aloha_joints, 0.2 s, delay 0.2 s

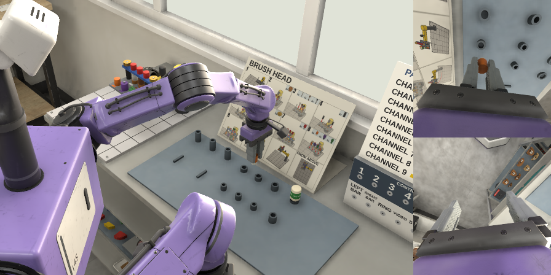R joints 150 52 57 121 -18 -108 93, 380 -189 333, 0 0 -100, 0 100 0, 94. L joints 118 -1 -44 84 67 -64 95, 512 491 99, 1 1 -100, -71 -70 -1, 20. Torso joints 750. Base. Camera 398 -591 1001, -3 79 -61, 100 3 0
[2.060, -0.019, -0.771, 1.458, 1.166, -1.116, 1.653, 0.22, 2.620, 0.911, 0.995, 2.111, -0.306, -1.892, 1.616, 1.00, 0.750, 0.000, 0.000, 0.000]

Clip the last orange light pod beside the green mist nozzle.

[2.277, -0.025, -0.901, 1.711, 1.127, -1.158, 1.470, 0.00, 2.620, 0.912, 0.995, 2.112, -0.307, -1.891, 1.616, 1.00, 0.750, 0.000, 0.000, 0.000]
